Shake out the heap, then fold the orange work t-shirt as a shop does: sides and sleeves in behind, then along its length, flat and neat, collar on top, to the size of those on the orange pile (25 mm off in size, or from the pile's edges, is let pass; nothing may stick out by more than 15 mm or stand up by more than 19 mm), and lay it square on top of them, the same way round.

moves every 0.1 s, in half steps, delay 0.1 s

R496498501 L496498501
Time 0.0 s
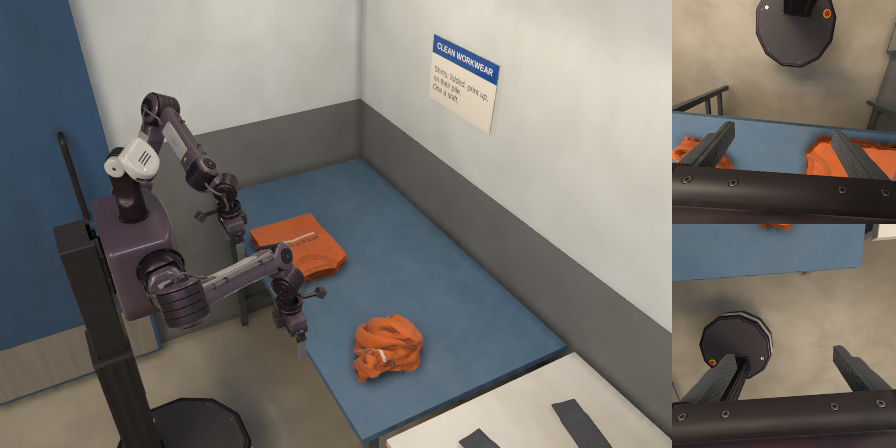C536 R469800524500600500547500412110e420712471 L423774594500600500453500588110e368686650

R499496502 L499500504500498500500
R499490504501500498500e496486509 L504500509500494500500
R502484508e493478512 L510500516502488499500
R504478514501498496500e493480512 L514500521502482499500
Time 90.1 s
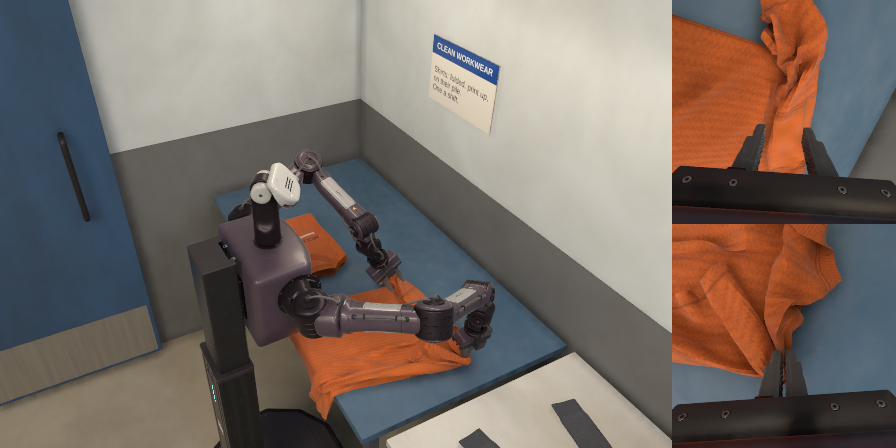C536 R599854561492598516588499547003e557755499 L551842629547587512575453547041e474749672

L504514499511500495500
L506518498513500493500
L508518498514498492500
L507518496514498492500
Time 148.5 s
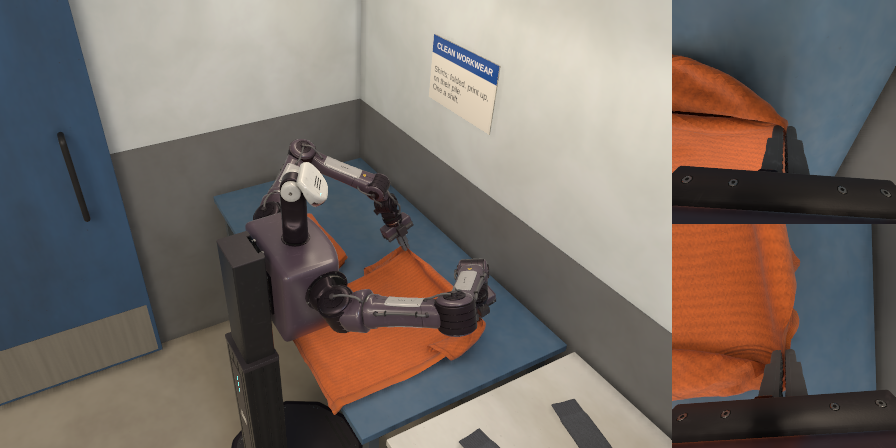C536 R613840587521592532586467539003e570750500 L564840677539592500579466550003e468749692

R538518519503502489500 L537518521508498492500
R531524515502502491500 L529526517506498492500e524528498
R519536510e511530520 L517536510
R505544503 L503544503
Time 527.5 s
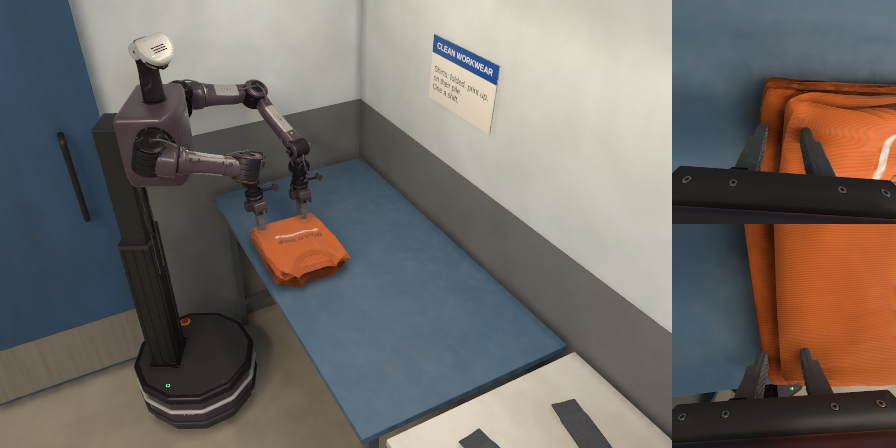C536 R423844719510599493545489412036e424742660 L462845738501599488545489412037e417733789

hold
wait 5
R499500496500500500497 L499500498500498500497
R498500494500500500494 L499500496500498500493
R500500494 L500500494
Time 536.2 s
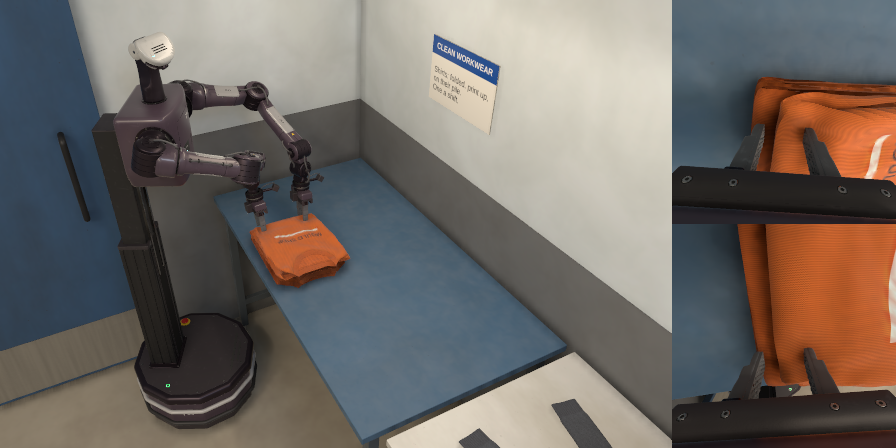C536 R424845718511599491545487411044e424743659 L464845736500599487545489412044e418735787

R497500497498498501494 L499502498502500499494
R499500496498498501490 L499502496502500499491
R499502496 L499502496500500500500
R500502494498500501487 L500502494
L500500494498500501500
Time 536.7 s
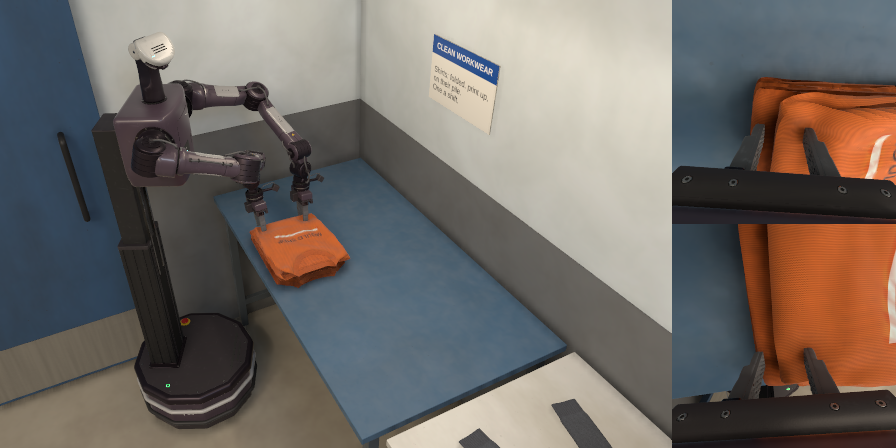C536 R424845718511599490546486412043e424743660 L464845736501599488545489412044e418735786

R497500497498500501497 L498502499500500500493
R499500496498500499500 L498502499499500498500
R499502496498500499494 L498502499498500499495
R499502496498500499500 L497502497498500499500
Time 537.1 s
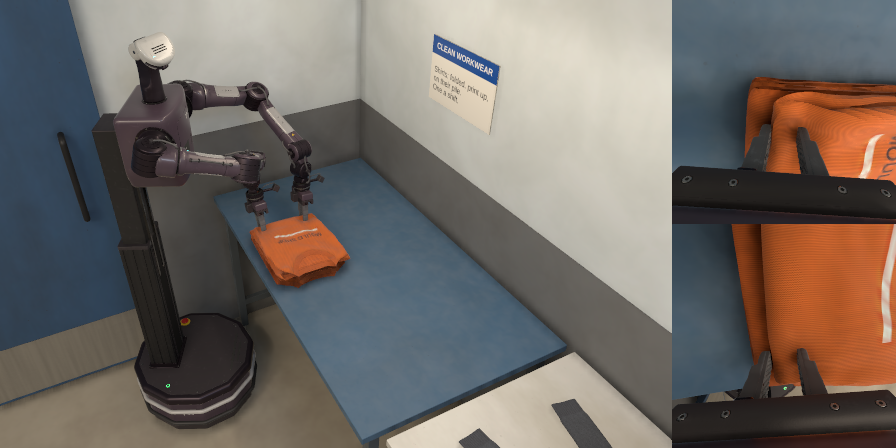C536 R424845717512599488545484412029e424742661 L464845735502599486545487412028e418735787

R497500497498500499497 L497502497498500499497
R499500496498500499500 L499502496498500499500
R499502496498500499497 L499502496498500499495
R499502496495500497500 L499502496496500499500
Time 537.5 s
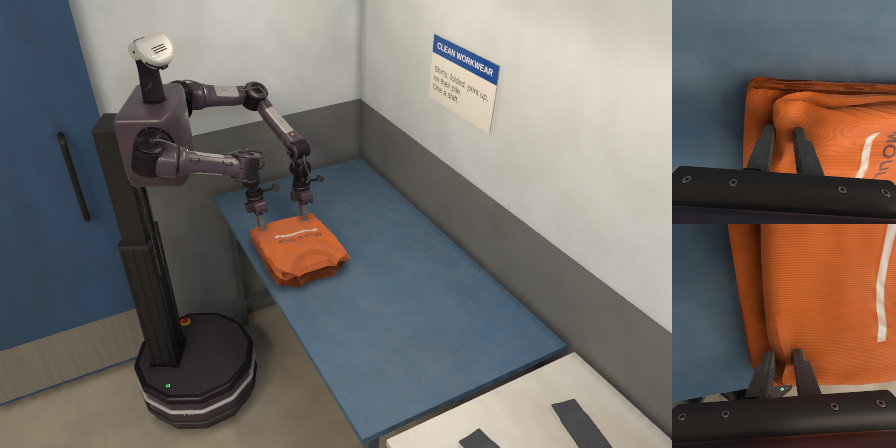C536 R425845716513598485545481413021e423742662 L465845734503599484545484412022e417735788

R499502496495500497496 L498502494496500499496
R498502494496500499500 L500502494495500497500
R500500494496500499496 L500502494495500495495
R500500494 L500502494493500496500
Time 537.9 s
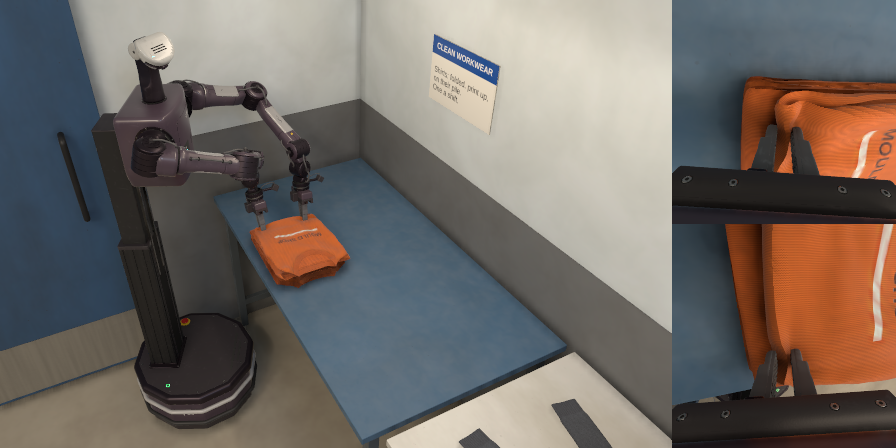C536 R425845716515597482545477414015e422743665 L465845734504598480545480413016e416735789

R500502492500500500497 L500502494493500496496
L500502494491500496500
R502500491 L502500493488500495500
L502500493488500493500
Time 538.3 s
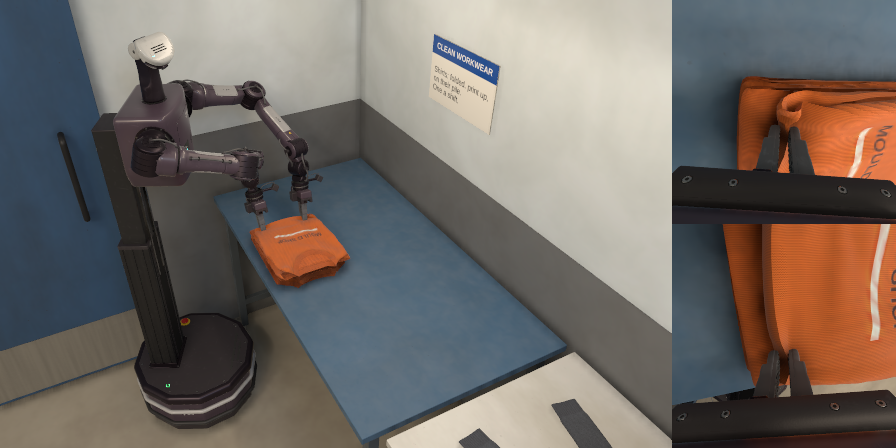C536 R425845715515597481545476414010e422743665 L465845733507596474544474414009e414736792

R502500493 L500500494490500494500
R500500494 L500500494
L500500494498500499500
hold
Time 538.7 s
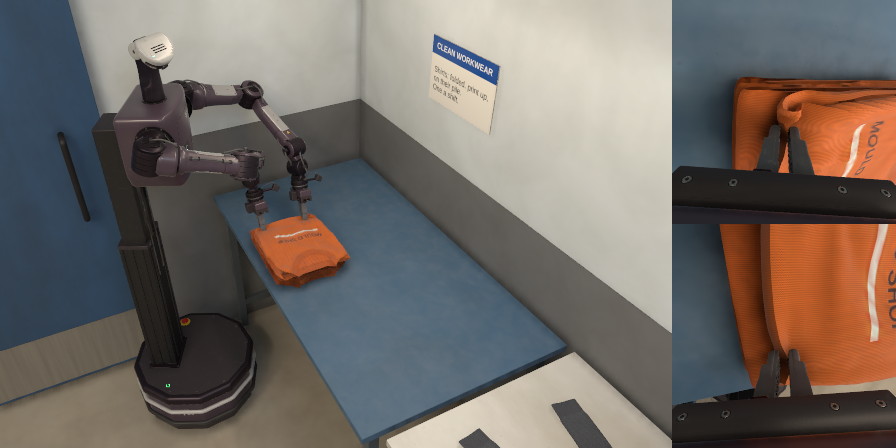C536 R425844715515597481545476414010e423742664 L465845733510594468543467416009e411737795

hold
L499500496
hold
R499498498 L498498499
hold
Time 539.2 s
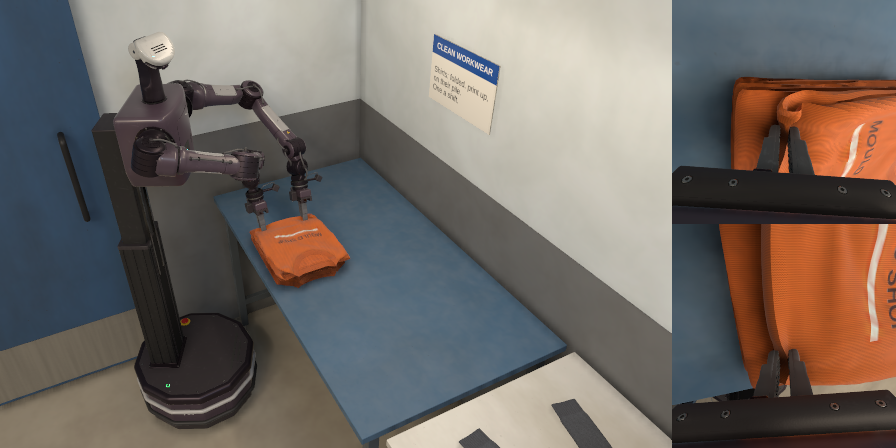C536 R425844715515597481545476414010e423742664 L465845733511594468543466416009e411737795

hold
R497500497
hold
R497500497500500500495 L499500496500500500495
R499500496500500500495
R499500496500500500495
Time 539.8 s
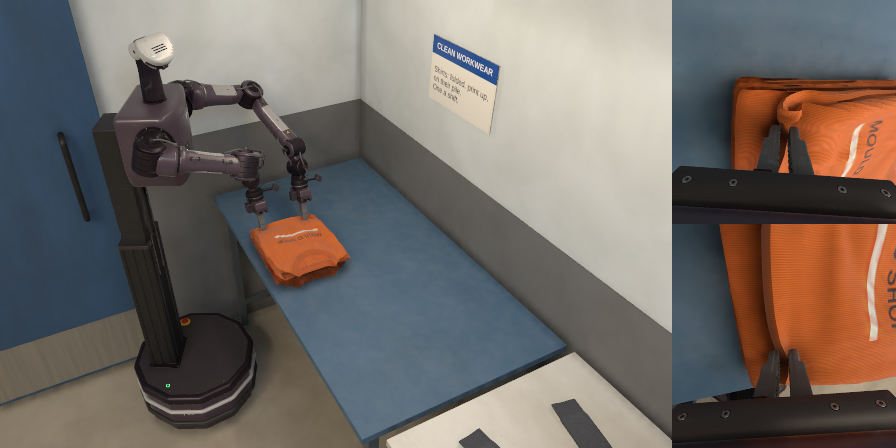C536 R425844715515597481545476414010e423742664 L465845733510594468543466416009e411737796

hold
hold
hold
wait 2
R498500499500500500490
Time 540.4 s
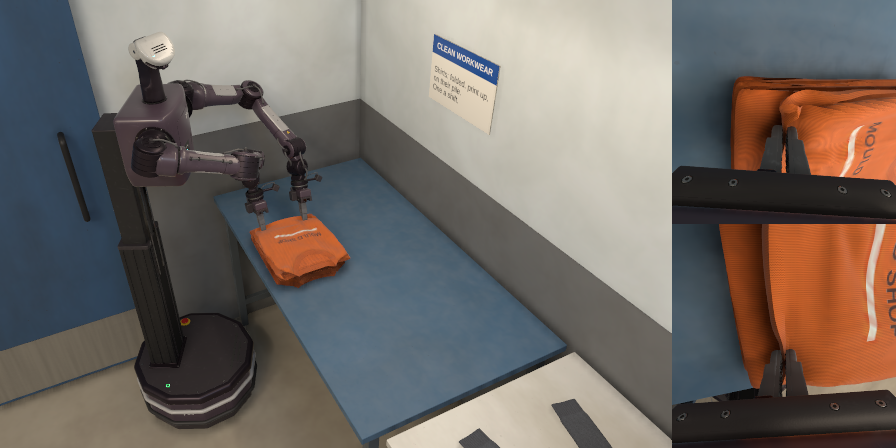C536 R425844715515597481545476414004e423742664 L465845733510594468543466416004e411737795

hold
hold
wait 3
R499500498502500499500 L499498498
R499498498 L498496499
